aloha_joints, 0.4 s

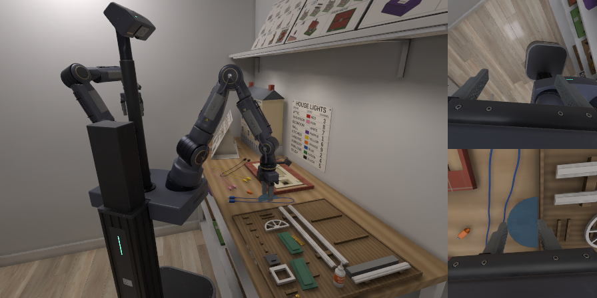R joints 23 17 -61 121 23 32 -44, 127 -512 940, 0 0 -100, -81 -58 0, 49. L joints -6 -9 -4 99 -21 90 2, 322 311 1230, 0 0 -100, 0 -100 0, 110. Torso joints 588. Base. Camera -807 -672 1471, 89 34 -32, 34 -94 -3
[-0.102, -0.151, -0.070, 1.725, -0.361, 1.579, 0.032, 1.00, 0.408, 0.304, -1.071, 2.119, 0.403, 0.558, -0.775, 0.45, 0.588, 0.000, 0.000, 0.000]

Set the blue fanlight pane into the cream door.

[-0.101, -0.150, -0.071, 1.725, -0.361, 1.578, 0.031, 1.00, 0.119, 0.425, -1.082, 2.052, 0.402, 0.592, -0.458, 0.36, 0.589, 0.000, 0.000, 0.000]
